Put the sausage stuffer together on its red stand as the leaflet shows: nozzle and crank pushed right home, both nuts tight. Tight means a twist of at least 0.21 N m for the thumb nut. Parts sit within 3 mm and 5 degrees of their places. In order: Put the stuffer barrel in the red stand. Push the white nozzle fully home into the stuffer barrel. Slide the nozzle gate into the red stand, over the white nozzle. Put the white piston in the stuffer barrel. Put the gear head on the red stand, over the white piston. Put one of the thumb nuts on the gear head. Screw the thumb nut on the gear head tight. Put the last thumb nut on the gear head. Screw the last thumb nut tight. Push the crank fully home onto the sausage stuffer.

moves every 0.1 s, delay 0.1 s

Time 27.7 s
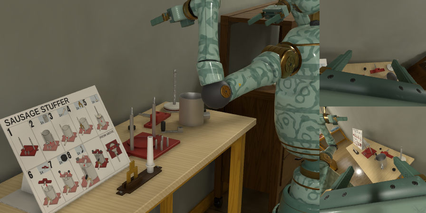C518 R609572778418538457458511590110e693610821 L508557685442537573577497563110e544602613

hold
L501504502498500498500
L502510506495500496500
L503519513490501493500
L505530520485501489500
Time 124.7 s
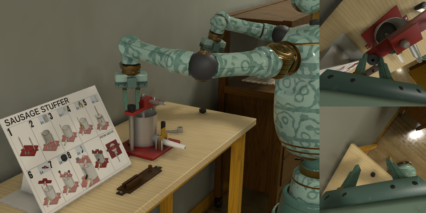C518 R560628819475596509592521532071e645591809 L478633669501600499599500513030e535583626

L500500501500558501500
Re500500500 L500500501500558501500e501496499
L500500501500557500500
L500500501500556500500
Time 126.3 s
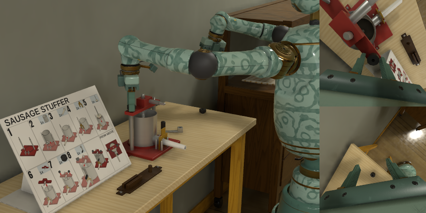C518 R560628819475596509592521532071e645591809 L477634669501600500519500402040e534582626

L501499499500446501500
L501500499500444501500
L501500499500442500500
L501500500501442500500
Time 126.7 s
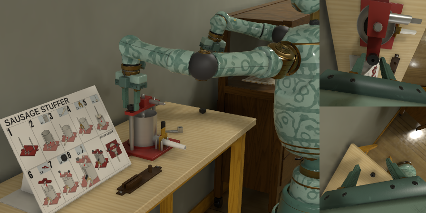C518 R560628819475596509592521532071e645591809 L477634669500600500578500437040e535583626

L501499500501442500500
L501499500500442500500
L501499500500443500500e499498501
Re499503499 L501499500500443500500
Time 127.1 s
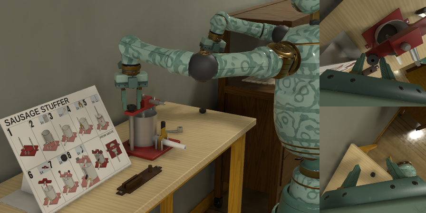C518 R560628819475596509592521532071e645591809 L478633669500600499595500530040e535583626

L501500500500442500500
L500500500500443500500
L500499500500443500500e500498499
L501499500500443500500
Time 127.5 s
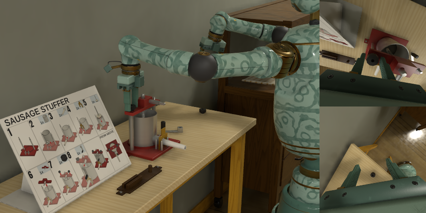C518 R560628819475596509592521532071e645592809 L477633669501600499537500593040e534584626

L501499501500443501500
L501500501500443501500
L500500500500443500500
L500500500501443500500
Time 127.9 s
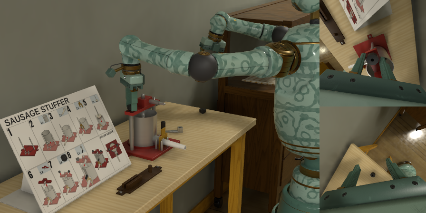C518 R560628819475596509592521532071e645592809 L478633669500600499462501593040e534584626

L500499500501442500500
L500499500500442500500
L500499500500442500500
Re500500501 L500499500500443500500e500498500
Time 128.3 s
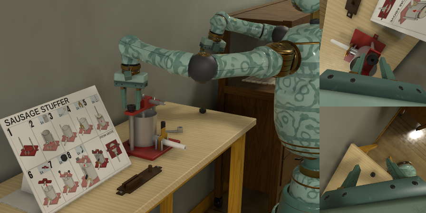C518 R560628819475596509592521532071e645592809 L477633669500600500402500519040e534584626

L501500499500443500500
L500499500501443500500
L500499499501445500500
L500499499500450500500
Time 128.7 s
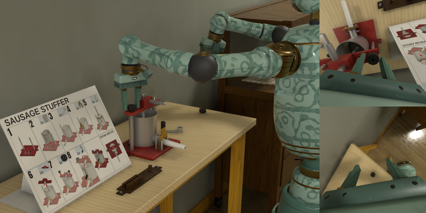C518 R560628819475596509592521532071e645592809 L477633670500600500422500438040e534584626

L501500499500469500500
L501500500500489500460
hold
hold
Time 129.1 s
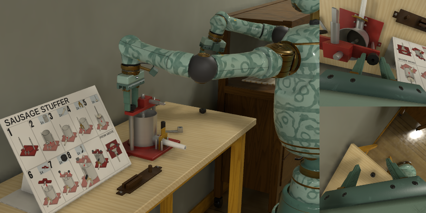C518 R560628819475596509592521532071e645592809 L477633669500600500451500413038e534585626

hold
L500499500500504500500
L501499500500523500500
L501499500500544500500
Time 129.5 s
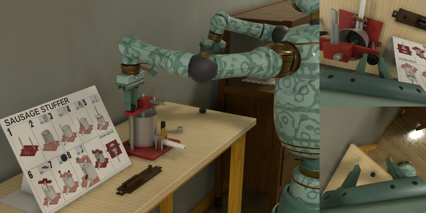C518 R560628819475596509592521532071e645592809 L477633669500600500445500417030e534585626

L501500500500555500500
L501500500500557500500
L501500500499557500500
Re500501500 L501500500500558500500e500496500
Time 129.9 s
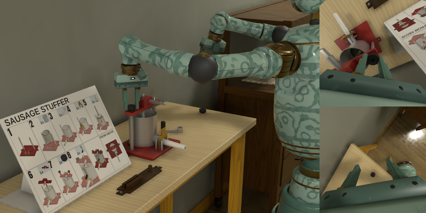C518 R560628819475596509592521532071e645592809 L477633669500600500404500473030e534585626

L501500500499557500500
L501500500499558500500
L500500500500558500500
L500500500500557500500
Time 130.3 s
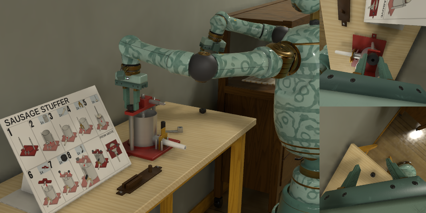C518 R560628818475596509592521532071e645592809 L478633669501600500425500566030e534584626

L500500499499557500500
L500500499499558500500
L500500500499558500500
L500500500500558501500
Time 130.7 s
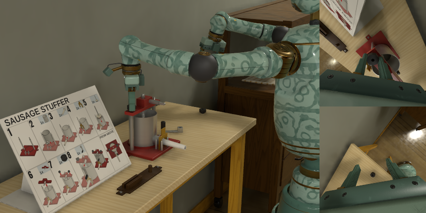C518 R560628819475596509592521532071e645592809 L478633669501600500502500600030e534584626

L500500500500558501500
Re500501500 L500500500499558501500e500496500
L499500500499558501500
L499500500500558501500
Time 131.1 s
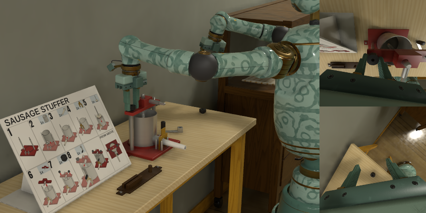C518 R560628818475596509592521532071e645592809 L478634669501600500578500562030e535583626

L499500500500557501500
L499500501500558501500
L500500501500557501500
L500500501500557501500
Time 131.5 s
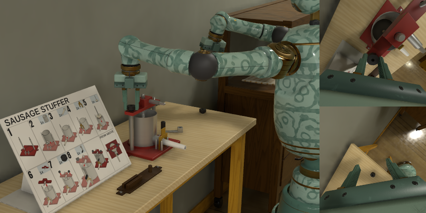C518 R560628818475596509592521532071e645592809 L477634669501600500598499480030e535583626

L500500501500558501500
L500500501500557501500
L500500501500556501500
L500500501500550500500
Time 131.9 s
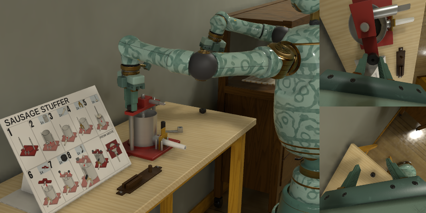C518 R560628819475596509592521532071e645592809 L477634669500600500548499412030e534583626

L500500501500532500500
hold
hold
hold
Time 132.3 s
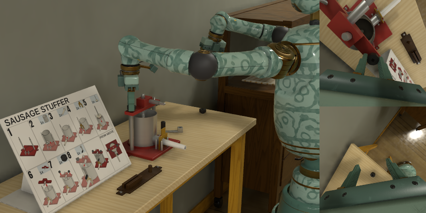C518 R560628818475596509592521532071e645592809 L477634669500600500512500401030e534583626

L501500500500500500510
hold
hold
L500499500
L500499500500487501500e501498501
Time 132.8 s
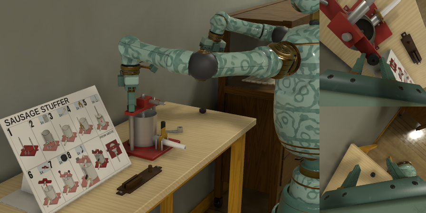C518 R560628819475596509592521532071e645592809 L477634669500600500511500401040e534583626

L500499499500465501500
L501499499501450500500
L501500499501444500500
L501500499500443500500
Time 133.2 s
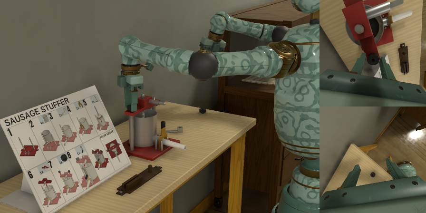C518 R560628819475596509592521532071e645592809 L477634669500600500554500416040e535583626

L501499500500443500500
L501499500501442500500
L501500500500442500500
Re500500501 L501500500500442500500e500497500
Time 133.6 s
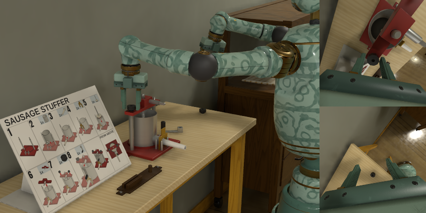C518 R560628819475596509592521532071e645592809 L477634669500600499597500476040e535583626

L501499500500443500500
L501498500500443500500
L501499500500443500500
L501500500500442501500
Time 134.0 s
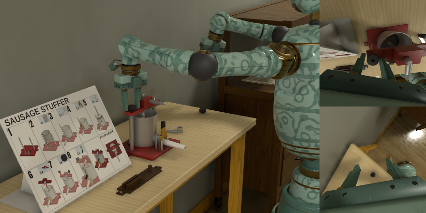C518 R560628819475596509592521532071e645592809 L477634669501600499573500568040e534583626

L501500500500443501500
L501500500500442500500
L500499500501442500500
L500499501501442500500
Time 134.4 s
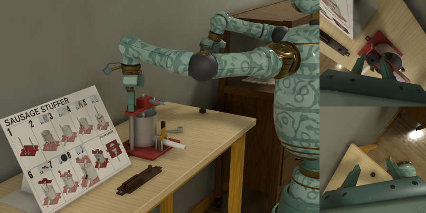C518 R560628819475596509592521532071e645592809 L478634669500600499505501600040e534584626

L501500501500443500500
L500499500500443500500
L500499500500442500500e499498500
L500500500500443500500
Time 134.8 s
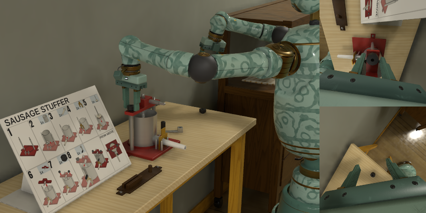C518 R560628819475596509592521532071e645592809 L478634669500600500426500567040e534584626

L500499500500441500500
L500500499500442500500
L500500500501442500500
L500499500501444500500
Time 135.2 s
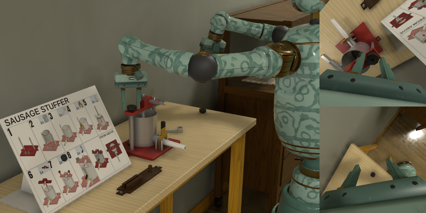C518 R560628819475596509592521532071e645592809 L477634669500600500403500474040e534584626

L501499499500445500500
L501499499500459500500
L500499500500481500500
L500500500500495500460
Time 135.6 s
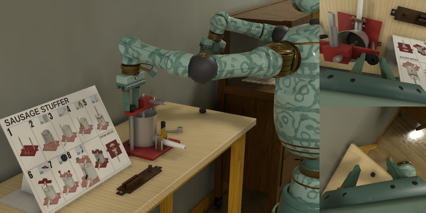C518 R560628819475596509592521532071e645592809 L477633669500600500443500418040e534585626

hold
hold
hold
L501499500500513500500
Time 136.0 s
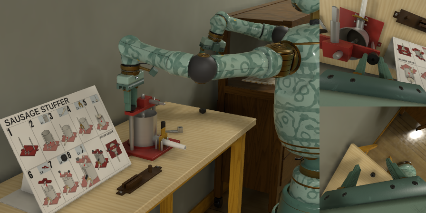C518 R560628819475596509592521532071e645592809 L477633669500600500452500412030e534585626

L501499500500535500500
Re500500501 L501500500500550500500e500496500
L501500500500556500500
L501500500500557500500
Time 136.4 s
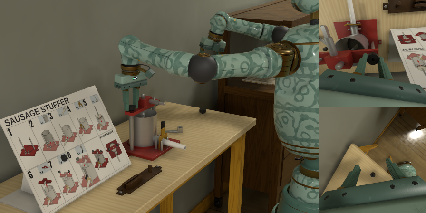C518 R560628819475596509592521532071e645592809 L477633669500600500424500435030e534584626

L501500499500557500500
L501500499499558500500
L500500499499558500500
L500500499499558500500
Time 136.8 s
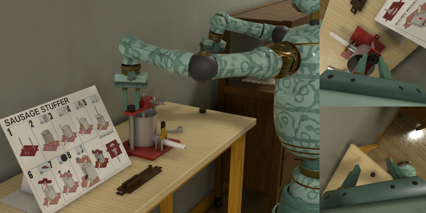C518 R560628819475596509592521532071e645592809 L478634670500600500403500526030e534584626

L500500499499557500500
L500500499499558500500
L499500499499558501500
L499500499499557501500
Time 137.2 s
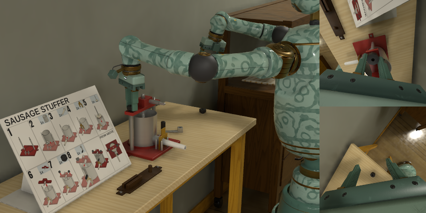C518 R560628819475596509592521532071e645592809 L478634669501600500449500586030e534584626

L499500499499557501500e500496500
L499500500500558501500
L499500500500558501500
L499500500500558501500
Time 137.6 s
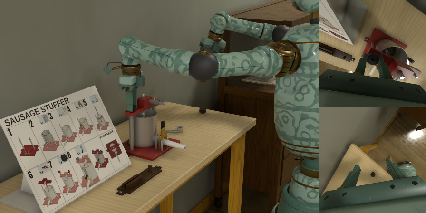C518 R560628818474596509592522532071e645591809 L478634669501600500543500590030e535583626

L499500501500558501500
L499500501500558501500
L499500501500557501500
L499500502500557501500
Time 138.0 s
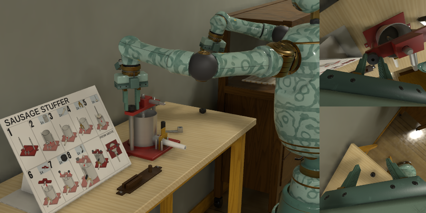C518 R560628818475596509592521532071e645591809 L478634669501600499597499524030e535583626

L499500502500558501500
L500500502500558501500
Re500500501 L500500502501557501500e501496499
L500500502501557500500
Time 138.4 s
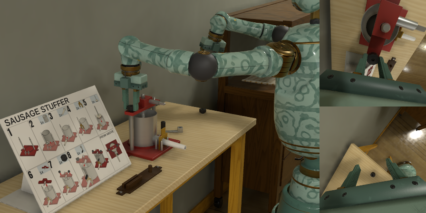C518 R560628818475596509592521532071e645591809 L477634669500600499587499451030e534583626

L501500502500556500500
L501500502501542500500
L501500501501519500500
L501500501500505500500
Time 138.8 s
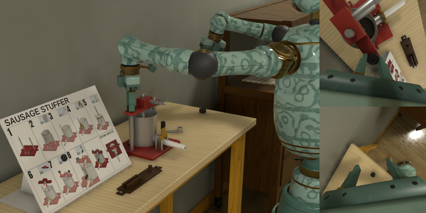C518 R560628819475596509592521532071e645591809 L477634669500600500522499402030e534582626

hold
hold
L501500501501500500510
hold
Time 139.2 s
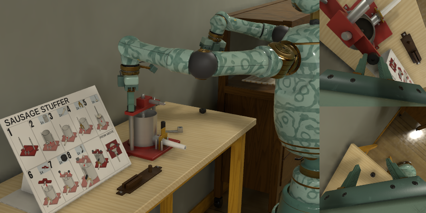C518 R560628819475596509592521532071e645591809 L477634669500600500512499401030e534582626

L501499500500499500500
hold
L501499500500488500500
L501500500500467500500
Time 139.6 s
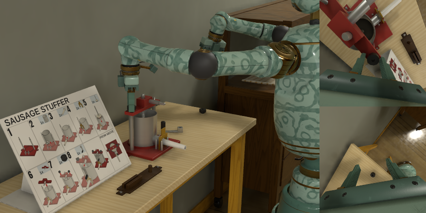C518 R560628819475596509592521532071e645591809 L477634669500600500512500401040e535582626

L501500499500452500500
L501500499500446500500
L501499500500444501500
L501499500500445501500
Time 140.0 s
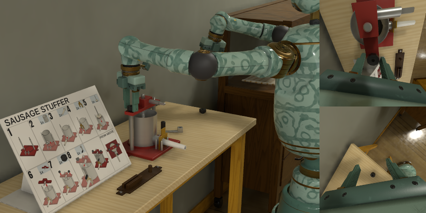C518 R560628819475596509592521532071e645591809 L477634669500600500561500421040e534583626

L501500499501444500500
L501500499501444500500
L501499500500444500500
L501499500500445500500
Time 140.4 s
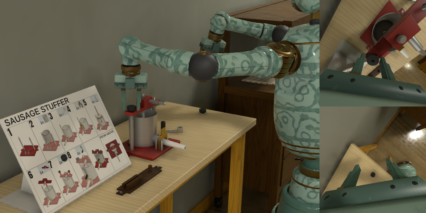C518 R560628819475596509592521532071e645591809 L477634669500600500600500505040e535583626

Re500500501 L501500500500444500500e500498500
L501499500500445500500
L501498501500445500500
L501500500500444500500
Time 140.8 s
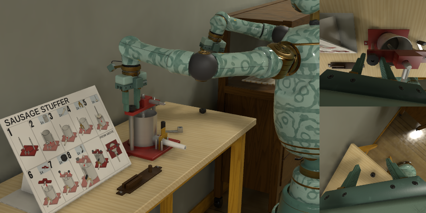C518 R560628819475596509592521532071e645591809 L478634669500600499563500577040e535583626

L500500500500444501500
L500500500500445500500
L500499500501446500500
L500499501500448500500
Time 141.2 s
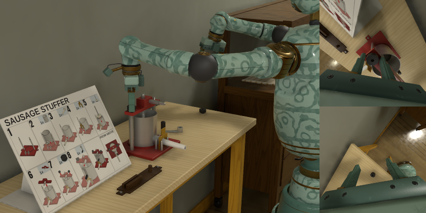C518 R560628819475596509592521532071e645591809 L478634669501600499483501599040e534584626

L501500500500460500500
L501500500500481500500
L500499500500495500460
L500499500
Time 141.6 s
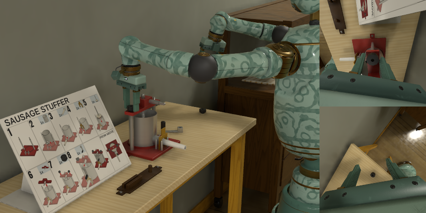C518 R560628819475596509592521532071e645591809 L478634669501600500433501574040e534584626

hold
hold
L500499500500513501500
L500499500500535501500e500497499
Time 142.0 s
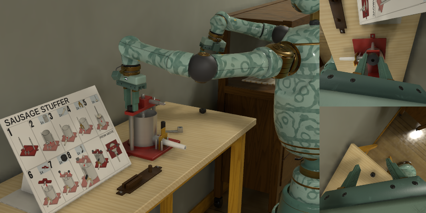C518 R560628819475596509592521532071e645591809 L478634669501600500434501575030e534584626

Re499503499 L500499500500550501500
L500499500500556501500
L500499500500557500500
L500499500500556500500e501496499
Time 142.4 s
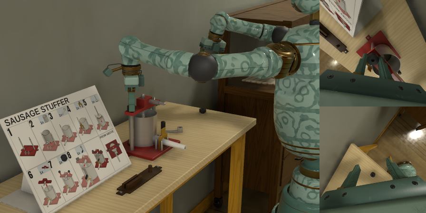C518 R560628819475596509592521532071e645592809 L478634669501600499504501600030e534584626

L500499500500557500500
L500499500500557500500
L500500500500550500500
L500499500500540500500
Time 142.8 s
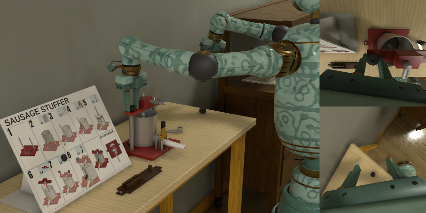C518 R560628818475596509592521532071e645592809 L478634669500600499571500571030e535583626

L500499500500530500500
L500500501500523500500
L500500501500520500500
L500500501500520500500
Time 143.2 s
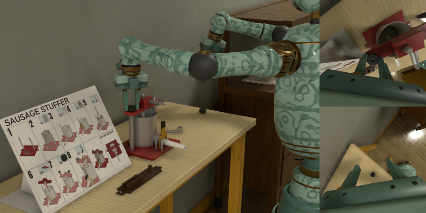C518 R560628818475596509592521532071e645592809 L478634669500600499597500524030e535583626

L500500501500519500500
L500500501500519500500
L500500501500519500500
L500499501500520500500
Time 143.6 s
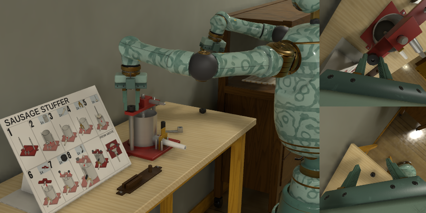C518 R560628818475596509592521532071e645592809 L477634669500600499600500496030e535583626

L500499501500518500500
L500500500500494500500
hold
hold
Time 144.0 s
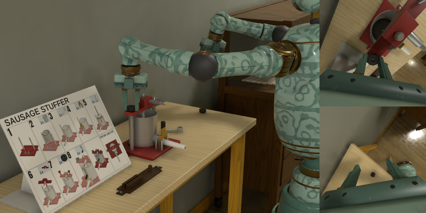C518 R560628819475596509592521532071e645592809 L477634669500600499599500488030e535583626

hold
hold
L500500500500504500500
L500500500500509500500
L500500500500508500500
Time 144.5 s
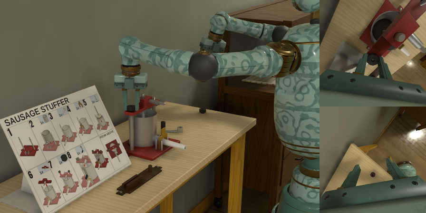C518 R560628819475596509592521532071e645592809 L477634669500600499599500488030e535583626

hold
hold
R503498507501501501500 L500500500500501500512
R505495514502503502500e509494507
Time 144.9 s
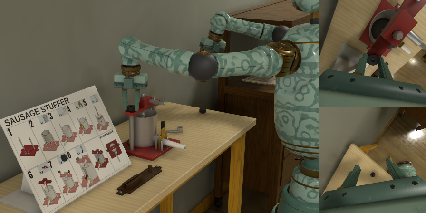C518 R560628819475596509592521532071e645592809 L477634669500600499598499481030e534583626

R507493520503504503500e511493509
R508492523503504504500e513495510 L501498500
R507494519502504503500e510499507 L501494500500499500500
R504497513501503502500 L501489501500497500500
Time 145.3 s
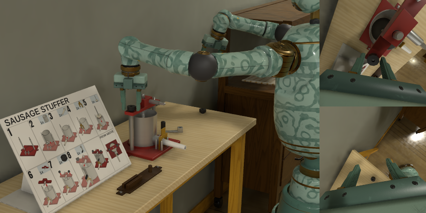C518 R563626827471595514593524528071e650589812 L477634669500600499598499480042e534583626

R502499506501501501500 L503482504501496500500
R501500501 L507477509503494501500
L514476521505489501500
L522480533508483501500
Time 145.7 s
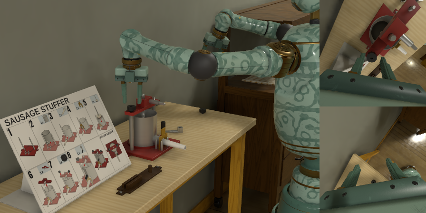C518 R564625830470594516593526526071e652590813 L479627671500600501599500487042e535582626

L528486544509479500500
L531491549509477499500
L533497552509476498500
L533503553508477497516
